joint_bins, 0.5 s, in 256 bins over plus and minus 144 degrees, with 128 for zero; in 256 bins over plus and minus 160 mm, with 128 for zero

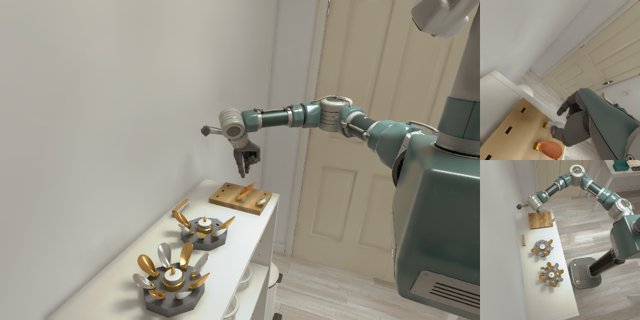R joints 96 53 -102 90 66 -110 116, 541 -366 86, -16 -1 -99, 5 -100 0, 12, tips 15 28 124, 15 66 125, 7 44 74, -10 40 65, -21 39 59. Torso joints 848. Camera 192 500 490, 37 -86 -36, -91 -41 6

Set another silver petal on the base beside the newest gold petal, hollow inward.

125 128 128 129 127 130 130 32 128 128 128 128 128 128 128 128 128 128 128 128 128 128 128 128
